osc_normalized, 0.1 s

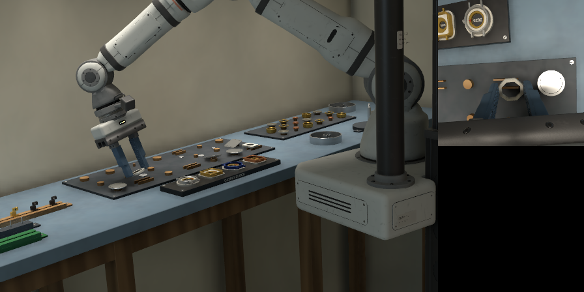R 403 453 36, -23 -23 -95, -21 96 -18, 36. Camera -1034 1130 454, 82 -52 -23, -54 -84 -6

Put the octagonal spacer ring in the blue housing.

[-0.032, -0.093, 0.030, 0.029, -0.028, 0.000, 0.39]
